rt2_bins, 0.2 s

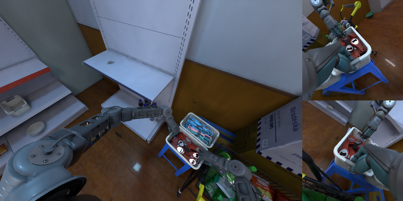R 530 -119 687, 0 0 -100, 1 100 0, 2, tips 15 38 124, 21 56 126, 4 53 126, -13 58 122. L 531 148 686, 0 0 -100, 0 100 0, 0, tips 15 -39 125, 21 -57 126, 4 -53 126, -13 -59 122. Base. Head 46 52. Camera 212 54 1480, 43 44 -79, 72 -70 0

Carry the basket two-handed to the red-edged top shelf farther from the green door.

0 128 128 128 128 128 128 255 132 151 115 127 115 121 128 121 124 129 125 126 128 128 128 128 128 128 254 131 109 117 127 141 121 129 136 124 129 132 127 128 128 128 128 128
